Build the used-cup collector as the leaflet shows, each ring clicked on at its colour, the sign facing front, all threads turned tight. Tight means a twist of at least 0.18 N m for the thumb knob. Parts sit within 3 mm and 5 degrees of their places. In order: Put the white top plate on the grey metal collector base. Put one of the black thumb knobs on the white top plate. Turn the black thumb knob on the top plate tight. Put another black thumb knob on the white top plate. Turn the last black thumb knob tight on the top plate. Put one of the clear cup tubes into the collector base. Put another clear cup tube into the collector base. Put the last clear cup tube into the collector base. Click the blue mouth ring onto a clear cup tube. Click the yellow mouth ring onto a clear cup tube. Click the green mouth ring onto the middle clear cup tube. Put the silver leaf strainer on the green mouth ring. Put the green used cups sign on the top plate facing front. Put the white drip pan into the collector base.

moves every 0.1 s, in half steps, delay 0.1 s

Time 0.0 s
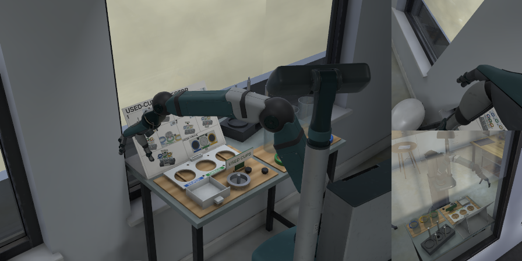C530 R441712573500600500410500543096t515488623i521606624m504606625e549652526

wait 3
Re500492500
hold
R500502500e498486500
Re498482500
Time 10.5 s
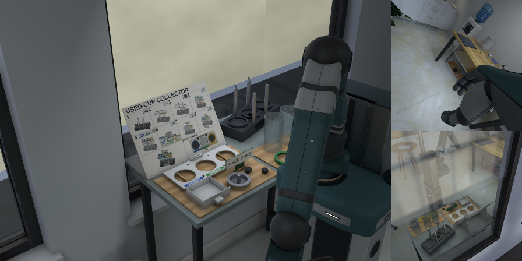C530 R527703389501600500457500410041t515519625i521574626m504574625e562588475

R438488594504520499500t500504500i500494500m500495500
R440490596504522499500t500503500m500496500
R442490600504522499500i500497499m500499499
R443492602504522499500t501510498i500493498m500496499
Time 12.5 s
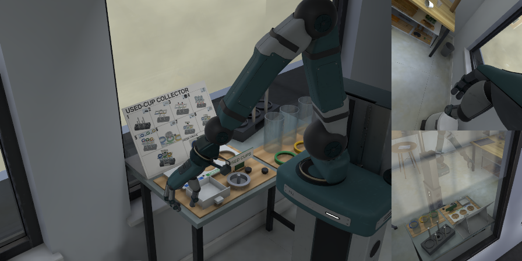C530 R483702499507600504401507486024t515527624i521566625m504566625e562579510

R478514619502530498500
R482516618502530498500
R484514620504528497500
R484514620504526497500
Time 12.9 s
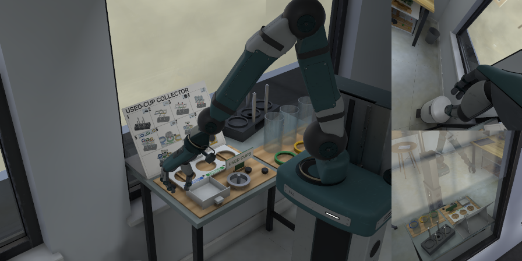C530 R479705522509600503401509508024t515527624i521566625m504566625e556581515

R486518619502526500500
R490520619502526500500
R494520618502524498500
R496520618502522498500
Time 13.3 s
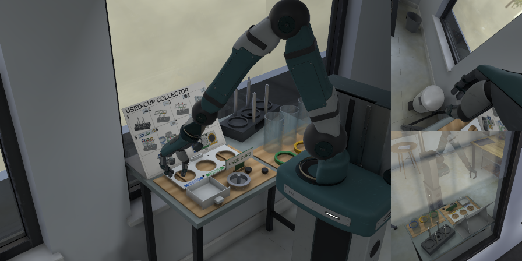C530 R476709546511599502404510528024t515527624i521566625m504566625e549584524

R496520618502522498500
R498522618502522498500
R502524617502520500500
R503526615502520500500
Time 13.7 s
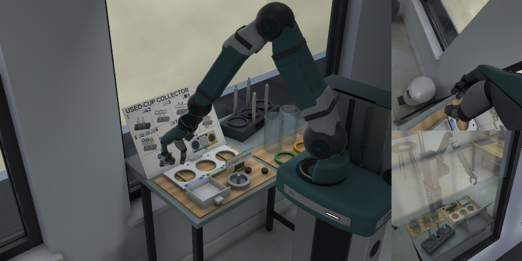C530 R475714570513599500411512543024t515527624i521566625m504566625e542590535

R505526613502520500500
R509528612502518498500
R511530614502518498500
R513532611502516500500
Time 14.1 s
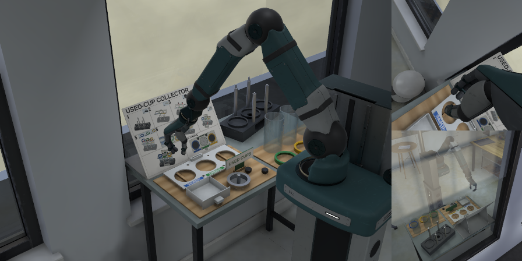C530 R476720594515599498418513555024t515527624i521566625m504566625e538597547

R515534609502516500500
R517536609500516500500
R520540606500516500500
R524544604500516500500
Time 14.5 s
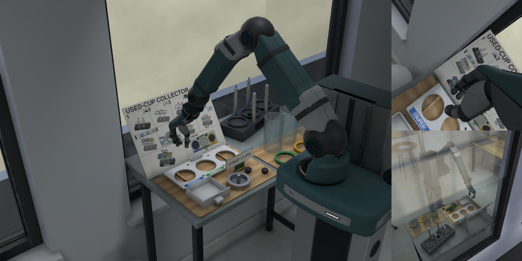C530 R479726614515599496424514564024t515527624i521566625m504566625e537605557

R528548601502514500500
R529552595502514500500
R527560583502512502500
R524566565502510502500
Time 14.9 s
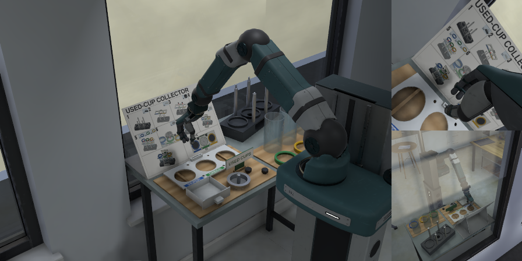C530 R485738637515599494433515573024t515527624i521566625m504566625e537621572

R516560538
R508544515
R503524504
R502508500500500500500
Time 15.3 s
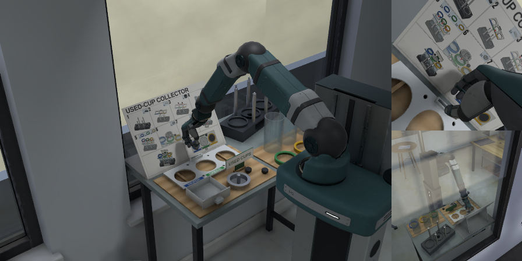C530 R488749644514599494436514575024t515527624i521566625m504566625e536630576

hold
R500500500
R500498498
R505494483
R513484468
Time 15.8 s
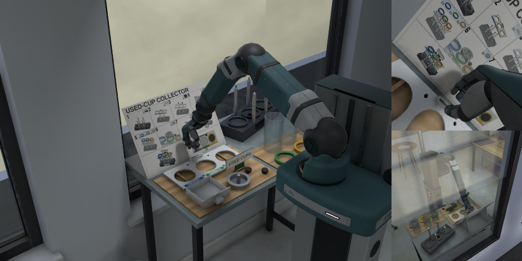C530 R488749644515599494436514575024t515527624i521566625m504566625e536630576

R523468462
R530458469
R530462499500504500500
R521476531500508500500
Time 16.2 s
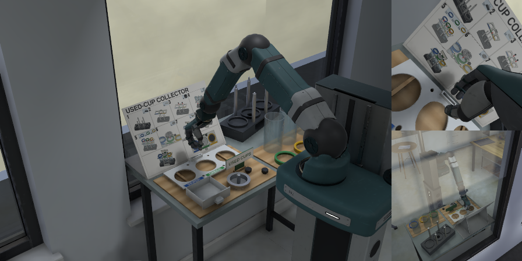C530 R492743637514599494436513575024t515527624i521566625m504566625e539620572

R503508548
R487538548
R479552532
R478550515500498500500
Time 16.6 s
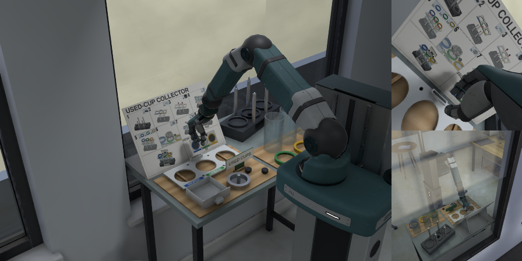C530 R493746646514599494438514577024t515527624i521566625m504566625e539628577

R486542504
R494530501
R498516500
R500504500
